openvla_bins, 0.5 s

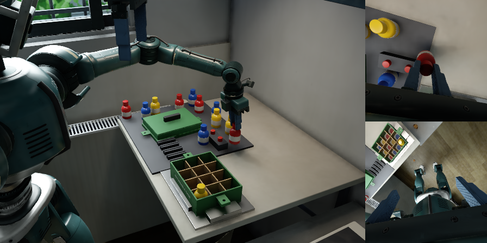R -93 -148 641, 1 87 49, -13 49 -86, 110. L 194 10 1233, 13 83 54, 45 44 -78, 23. Base. Camera 1597, -1 -87 -49

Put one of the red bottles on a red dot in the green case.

128 128 128 128 128 128 255 114 132 50 128 128 128 41 128 128 128
